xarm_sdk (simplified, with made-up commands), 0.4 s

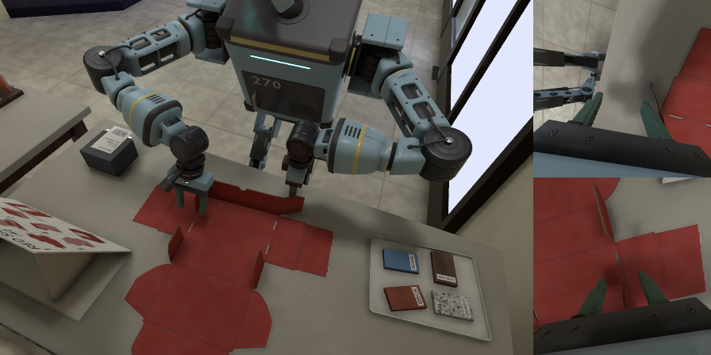R 512 -128 56, 21 -1 -98, 2 -100 1, 56. L 331 124 58, -12 0 -99, 99 3 -12, 66. Base. Camera 937 205 778, -63 -18 -76, -32 95 4
right.set_servo_cartesian([511.7, -128.0, 56.1, 179.4, -12.1, 1.4])
right.set_gripper_position(434)
left.set_servo_cartesian([330.5, 124.0, 57.9, -172.9, 0.1, 91.8])
left.set_gripper_position(509)
base.move(0.0, 0.0, 0.0)

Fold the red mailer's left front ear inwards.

right.set_servo_cartesian([511.2, -127.8, 16.2, 179.7, -11.9, 2.0])
left.set_servo_cartesian([330.7, 124.2, 57.7, -172.9, 0.0, 91.8])
